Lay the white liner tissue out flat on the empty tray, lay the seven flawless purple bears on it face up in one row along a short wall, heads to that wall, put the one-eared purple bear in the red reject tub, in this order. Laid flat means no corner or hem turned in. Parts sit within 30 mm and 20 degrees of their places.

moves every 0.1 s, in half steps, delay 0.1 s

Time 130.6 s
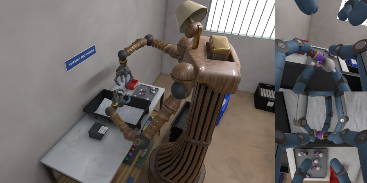C535 R470733612500600501462499593068t500456679i544500679m500544679r456500679e530662696 L471759610538499592556421476051t500535677i542500679m500465677r458500679e510758464

L502498499537500591500
L504498499536500589500e517518525
L503498500536500589500
L502498499537500591500e510512522
L503500497537502591500
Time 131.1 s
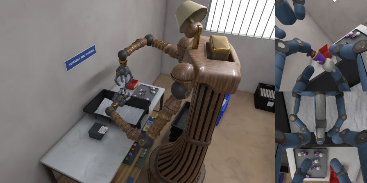C535 R470733612500600501462499593068t500456679i544500679m500544679r456500679e530662696 L471759610539500592592501461051t500535677i542500679m500465677r458500679e517764470

L502498499537500591500e508508519
L503498500539500589500
L502498499537500591500e508508517
L503498497537500591500
L502496499537500591500e504504515
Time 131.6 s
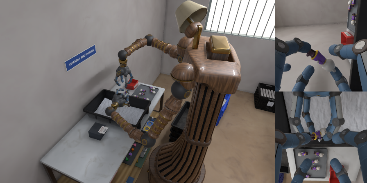C535 R470733612500600501462499593068t500456679i544500679m500544679r456500679e530662696 L471759610539500592554581477051t500535677i542500679m500465677r458500679e521767475

L504498499537500591500
L503498497528500570500
L502498499514500533500
L502498499
hold
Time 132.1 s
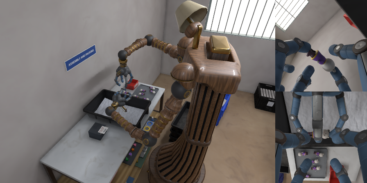C535 R470733612500600501462499593068t500456679i544500679m500544679r456500679e530662696 L471759610539500592500600500051t500535677i542500679m500465677r458500679e524769479

L503498497500500500500
L503498497
hold
hold
hold
R502498496
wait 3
R507516497 L502498499505500509500e490496498
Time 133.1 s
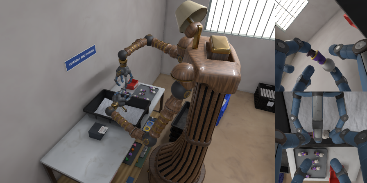C535 R470733612500600501462499593068t500456679i544500679m500544679r456500679e530662696 L471759610539500592500600500051t500535677i542500679m500465677r458500679e524769479

R513538494 L502498499508500517500
R512562496 L502500499504500512500
R509574498 L502500499501500504500
R506572498e499540498 L502498499
R503560497
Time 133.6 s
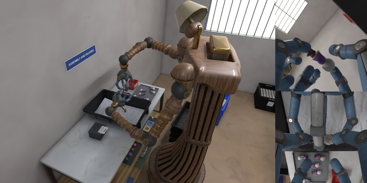C535 R472746611500600501462499593068t500456679i544500679m500544679r456500679e530670697 L471760610539500592492600503051t500535677i542500679m500465677r458501679e524769478

R502544499
R503530497
R503512497
R502502499
hold
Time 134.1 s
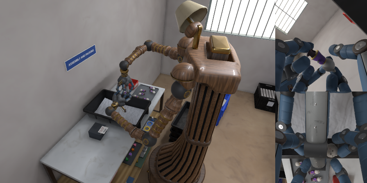C535 R472757611500600501462500593068t500456679i544500679m500544679r456500679e530676696 L471759610539500592492600503051t500535677i542500679m500465677r458501679e524769478

Rt500505500i495500500m500494500r505500500
Rt500511500i489500500m500489500r511500500
Rt500511500i489500500m500488500r512500500
Rt500512500i488500500m500488500r512500500
Rt500511500i488500500m500487500r512500500
Rt500511500i501500500m500500499r512500500
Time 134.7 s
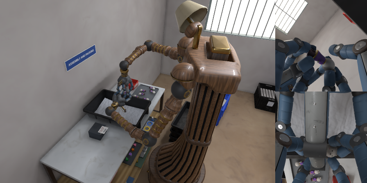C535 R472757611500600501462499593046t500468679i534500679m500533680r467500679e530676696 L471759610539500592492600503051t500535677i542500679m500465677r458501679e524769478

Rt500500499i496501497m500495497r502500498
Rt500500498i492501495m501491495r504499496
hold
Ri494501498m502493498
Rt500501499m502495498r502499499
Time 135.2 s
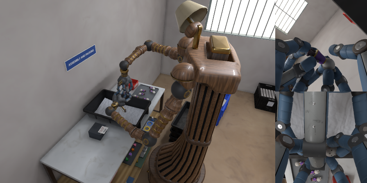C535 R472757611500600501462499593038t500473678i531498678m499530679r473501678e530676696 L471759610539500592492600503051t500535677i543500679m500465677r459501678e524769478

Ri495503498
Rr501498499
Ri494503498m503495498 Lt500501500i494500497m500499500r505499498
Lt500507501i499500499m500493501r499499500
Lt500513501i506500499m500487501r493499500
Lt500514502i507500500m500486502r491499501
Lt500509501i507500500r491500500
Ri495501498m501494497r502500499 Lr495500500
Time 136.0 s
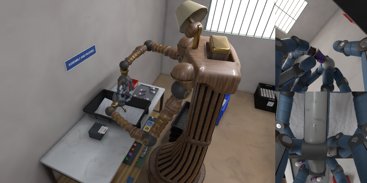C535 R472757611500600501462499593037t500473677i531499679m499530679r473499677e530676696 L471759610539500592492600503077t500549679i548500679m500452678r452500679e524769478

Li502500500r498500500
hold
L497498484
L487498462
L477498436
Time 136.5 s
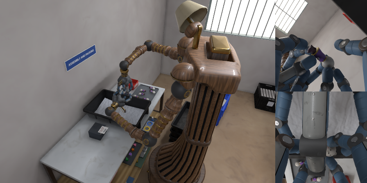C535 R472757611500600501462500593036t500473677i531497678m498528678r474499677e530676696 L470759608539500592492600503081t500551679i551500679m500450679r449500679e524769478

L468498415e495492468
R494506502 L462498402e490488462
R476520512504500499500 L460498396e488488463
R459534523507500497500 L466492404495502504500e486484460
R443546531510500497500 L477486418483502508500e478478454
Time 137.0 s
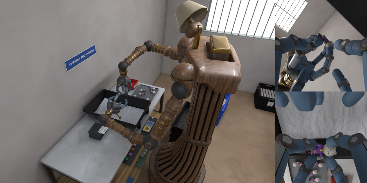C535 R468760613501600503462498593036t500473677i530497678m498528678r474499677e529676695 L460759584538501592492600503081t500551679i551500679m500450679r449500679e525768470

R433554538512500498500 L486478429473502511500e474472446
R430558541512500498500 L493472434469502512500e469466443
R430556541512500498500 L496468434467502514500e468460441
R432556540512500498500 L496468434466502515500e465456441
R430558541513500500500 L497468436466500515500e462452440
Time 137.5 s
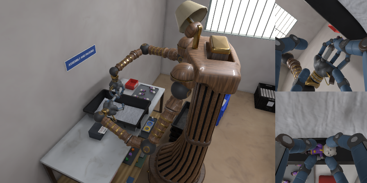C535 R450776624505599512462491592035t500473677i530497678m498528678r474499677e521681687 L457754564537529588481595477081t500551679i551500679m500450679r449500679e521761456

R430558541513500500500 L495468437466500515500
R430556541513500500500e457526440 L495468437466502515500
R430558541513500500500e456528433 L495468437467502514500
R432558540513500500500e459534427 L497470438467502514500
R437562540513500500500e463542422 L498470440467502514500
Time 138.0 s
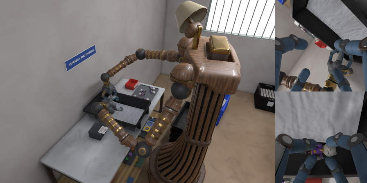C535 R430792636509597523462482591035t500473677i530497678m498528678r474499677e510688672 L454747546531560574468580448081t500551679i551500679m500450679r449500679e512748440

R456564535510498500500e474542433 L497474448470500511500
R483558527e487536459 L498480463479500509500
R501546520503500503500 L501488479487500506500
R506534513501500504500 L504492492
R506520508t500499500m502497499r501501500
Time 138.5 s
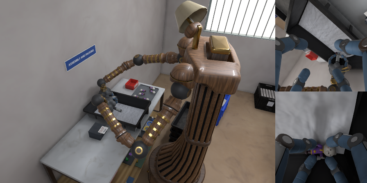C535 R423807643510595529461477589035t500473677i530497678m498528678r474499677e505697659 L453742535525576560463564433081t500551679i551500679m500450679r449500679e506735431

R504508502t500496501i500503499m502501500r497501501
R503504500t500493502i504502501m502506501r493500502 L501500502
Rt500493501i505502501m502507501r492500502
Rt500495501i505502501m503506501r492499502
Rt500495501i504501501m503505501r496500501
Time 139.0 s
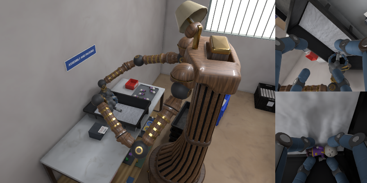C535 R423809644509595529461477589046t500469678i534499679m499534679r467500678e505699660 L453742535525576560463565434081t500551679i551500679m500450679r449500679e506735431

Rt500495502i502501500m501501500
Rt500494502
hold
Rt500494502i499500500
Rt500494502
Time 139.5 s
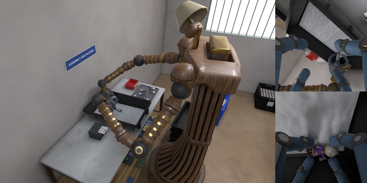C535 R423809644509595529461477589049t500467678i536500679m500536679r465500679e506699660 L453742535525576560463565434081t500551679i551500679m500450679r449500679e506735431

Rt500494503
Rt500493503
L504498505
hold
hold
Rt500493503
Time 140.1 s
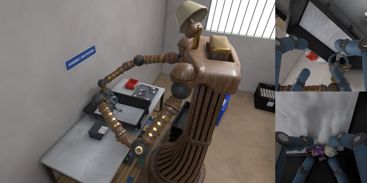C535 R423809644509595528461477589051t500466678i535500679m500536679r465500679e506698660 L453742535525576560463565434081t500551679i551500679m500450679r449500679e506735431

hold
R504500499
R505478493
R506452488t500491502i503500500m500502500r498500500
R512420493498498501500t500499499e501456527
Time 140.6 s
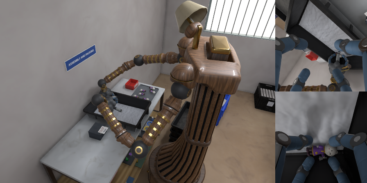C535 R423807643509595528461477589056t500461681i535500679m500536679r465500679e506698660 L453742535525576560463565434081t500551679i551500679m500450679r449500679e506735431

R526402500496498501500t500503498r498500500e513442548
R540398511493496501500e526440564
R556406522492496499500t500503499
R572424532492496499500
R585444539492496499500
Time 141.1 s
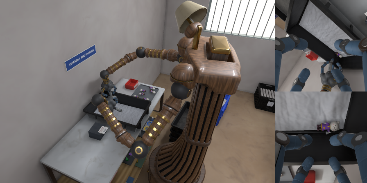C535 R431783644506597525459480589057t500461679i538500679m500538679r463500679e513683677 L453742535525576560463565434081t500551679i551500679m500450679r449500679e506735431

R598468542490496498500e577482582
R602486544490496498500e579484575
R605498544492494499500e586494572 L503498500
R605500544492494499500e594502568
R605500544490496500500e597496563
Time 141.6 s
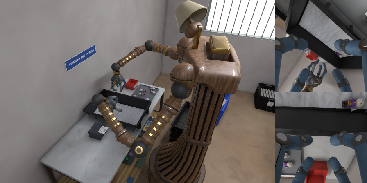C535 R456776654504598518455486588056t500462679i538500679m500538679r463500679e535677700 L453742535525576560463565434081t500551679i551500679m500450679r449500679e506735431

R605500544490496500500
R604498542492496499500
R604500542492496499500e605494544
R604502542492494499500
R601508542492494499500
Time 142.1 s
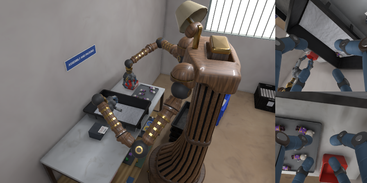C535 R484776666502599510451492587056t500462679i538500679m500538679r463500679e564675715 L453742536525576560463565434081t500551679i551500679m500450679r449500679e506735431

R595526539493496501500
R587548535493496501500e594520514
R574568528493494501500e577530507
R560576523493494501500e562540501
R537566514e534538498
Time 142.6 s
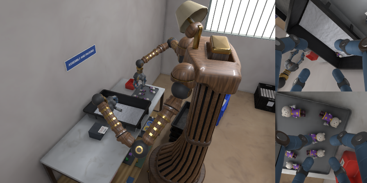C535 R508786676500600503446497584056t500462679i538500679m500538679r463500679e593679721 L454742536525576560463565433081t500551679i551500679m500450679r449500679e506735431

R518548506497500500500e510528497
R507524502
hold
hold
hold
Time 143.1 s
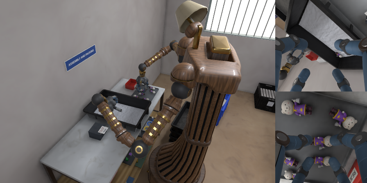C535 R513797678500600500445500584056t500462679i538500679m500538679r462500679e599685720 L453742536525576560463565433081t500551679i551500679m500450679r449500679e506735431

R502516499500498500500
R501536502500496500500
R501546502
R500544500
R502536499
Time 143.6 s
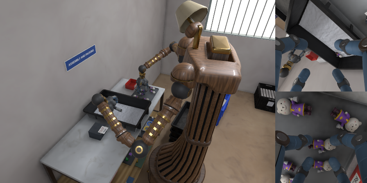C535 R513804678500600500444500583056t500462679i538500679m500538679r463500679e598689720 L453742536525576560463565433081t500551679i551500679m500450679r449500679e506735431

R502524499e493512498
R503512497
hold
R502498499
Rt500503500i498500500m500497500r503500500
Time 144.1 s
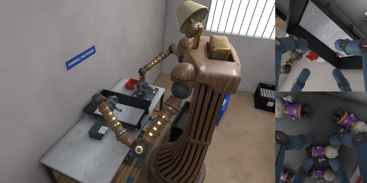C535 R513810678500600500444500583056t500462679i538500679m500538679r462500679e597693719 L453742536525576560463565433081t500551679i551500679m500450679r449500679e506735431

Rt500509500i492500500m500491500r509500500
Rt500512500i488500500m500488500r513500500
Rt500513500i488500500m500487500r513500500
Rt500504500i498500499m501497499r503500499
Rt500502497i494501496m502494496r504499496
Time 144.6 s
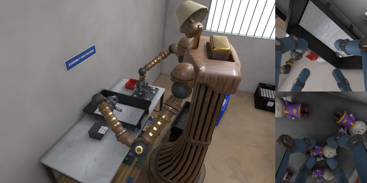C535 R513809678500600500444500583040t500472681i532499681m499531681r472501681e597692719 L453742536525576560463565433081t500551679i551500679m500450679r449500679e506735431

Rm502493494
Ri493502496m502493496r504498497
Ri494503497
Rr503499499
hold
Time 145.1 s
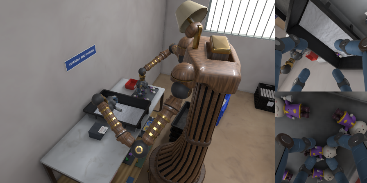C535 R513810678500600500444500583041t500471678i532498678m498531679r472500678e597692719 L453742536525576560463565433081t500551679i551500679m500450679r449500679e506735431

R502494499
R499472498
R493444495m504494498r503498499
R475424484501500502500e474460506
R456414474504502499500e447456504
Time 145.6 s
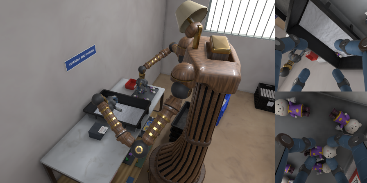C535 R512802678500600500444500583041t500471678i532499678m498531679r472500678e597689720 L453742536525576560463565433081t500551679i551500679m500450679r449500679e506735431

R440414467506504498500e428462499
R430420464506504498500e415466494
R423430459507504499500e405472487
R419440457507504499500e400476481
R414456454507504499500i494504498e388486470
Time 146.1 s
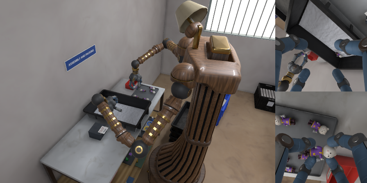C535 R493781669501600506447495584041t500471678i532498678m499531679r472500678e579679719 L453742536525576560463565433081t500551679i551500679m500450679r449500679e505735431

R407470452507504499500e383498460
R403484450507504499500e387502455
R403494450506504501500e386508445
R402498448506504501500m505494497r502497499e394508442
R405500449506504501500
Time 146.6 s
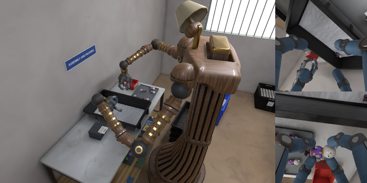C535 R467775656503599512450491586041t500471678i532499679m499531679r472500678e549677709 L453742536525576560463564433081t500551679i551500679m500450679r449500679e506735431

R405504449508504501500
R404512451508504501500e402514420
R405526453507504502500e412522417
R411540456507502502500e418530412
R420556459507502502500e425540407
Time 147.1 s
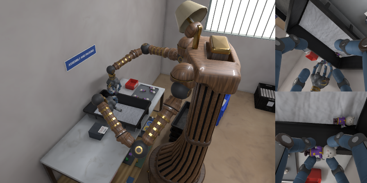C535 R440780642505598518453487587041t500471678i532499679m499531679r472500678e523681689 L453742535525576560463565433081t500551679i551500679m500450679r449500679e506735431

R427568464507504502500e436550405
R430574467508504504500e441552398
R436578472508502504500e450552397
R463576489e470550424
R488570507503500503500e492544458
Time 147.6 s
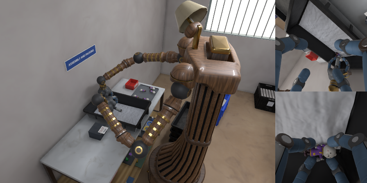C535 R421799633507597524456481588041t500471678i532499679m499531679r472500678e505693662 L453742535525576560463565433081t500551679i551500679m500450679r449500679e506735431

R503552516e499534480
R506534513i495503498m503496498r502498499
R503516507t500501500i498501500m501498500r501499500
Rt500499500i501500500m500501500r499500500
Rt500498500i502500500m500501500r498500500
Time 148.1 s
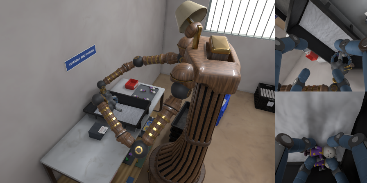C535 R420809635506597525456480588042t500471678i532499679m498532679r471500678e504700657 L453742535525576560462565434081t500551679i551500679m500450679r449500679e506735431

Rt500497500i502500500m501502500r498499500
Rt500496500i503500500m501502499r497499500
Rt500494501i505500500m501504500r496499500
Rt500494501i506500500m500503500
Rt500494501m500502500
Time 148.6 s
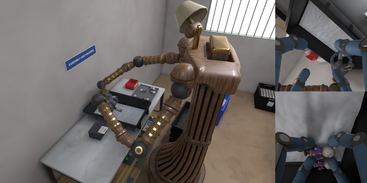C535 R420809635505597525456480588048t500468677i535498678m499535679r468500678e504700657 L453742535525576560463565434081t500551679i551500679m500450679r449500679e506735431

R504500502
Rt500495502i502501501
hold
hold
R505476496
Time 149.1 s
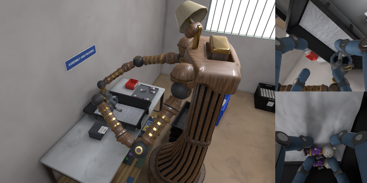C535 R420809635505597524456480588051t500465678i539499679m499536678r466500678e505700657 L453742535525576560463565434081t500551679i551500679m500450679r449500679e506735431

R508448494500498500500t500494502m500501500r497500500
R521422504499490498500t500498500i499500500m501501500e507456538
R539412517496478495500t500501500e522448562
R555414533492468493500r498500501e536446579
R567422541491464492500i499501500e548452585
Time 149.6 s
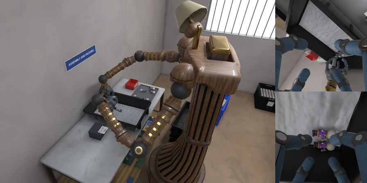C535 R425792636504597523446482582056t500461679i539499679m500537678r463500678e508691667 L453742535525576560463565434081t500551679i551500679m500450679r449500679e506735431

R573430549492462491500e552452581
R577440551491460489500
R584456553491460489500
R591468558491460492500e575474573
R593484561492460493500e583478571
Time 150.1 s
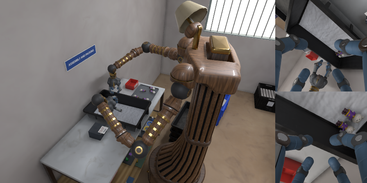C535 R446777649503598517419492558055t500463679i538500679m500537679r462500679e525678691 L453742535525576560463565434081t500551679i551500679m500450679r449500679e506735431

R593494561492460493500e586486565
R595500560492460493500e589490559
R592498560492460493500e588488552
R593498561492460493500e593486548
R593500558493460495500e596488543
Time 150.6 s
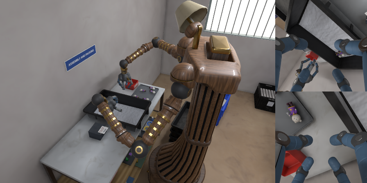C535 R471775665501599511403499523055t500463679i538500679m500537679r462500679e550672709 L453742536525576560463565434081t500551679i551500679m500450679r449500679e506735431

R593502558493462495500e597486537
R592504557493462498500e596484530
R591516558493460498500
R588526555493460498500
R584540553493460498500
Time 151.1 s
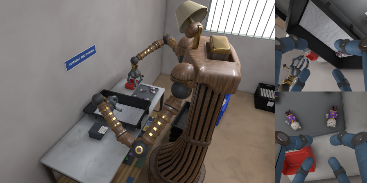C535 R495778681500600505401501485055t500463679i538500679m500537679r462500679e579668720 L453742536525576560463565434081t500551679i551500679m500450679r449500679e506735431

R579548550494460499500e579510508
R576556547494460499500e568508504
R570556542494464499500
R545550528497478500500
R523540512500492500500
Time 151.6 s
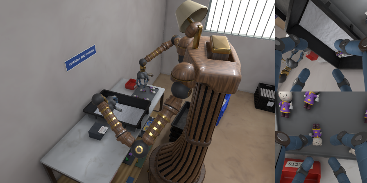C535 R515793693500600499412499452055t500462679i538500679m500537679r462500679e602671722 L453742536525576560462565433081t500551679i551500679m500450679r449500679e506735431

R508522504
hold
hold
hold
R503498497
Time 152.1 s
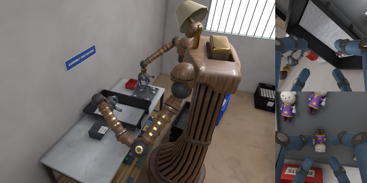C535 R517797695500600500413500450055t500462679i538500679m500537679r462500679e604674722 L453742536525576560463565433081t500551679i551500679m500450679r449500679e506735431

hold
R500508497
R499524498502502499500
R499540498502504499500
R500546500
